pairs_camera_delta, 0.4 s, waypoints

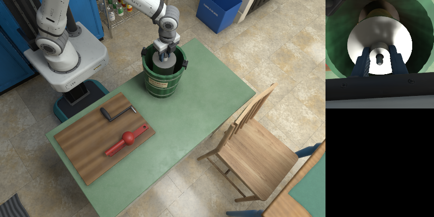R 9 -240 999, -7 41 91, 77 -55 31, 31. Base. Camera 1054, 7 -42 -91

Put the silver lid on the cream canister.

position x=-1 y=+5 z=+12 rotation rx=-0.8 ry=-0.2 rz=-0.1 grip=-16 | base forward=-1 left=+0 turn_left=+0.0
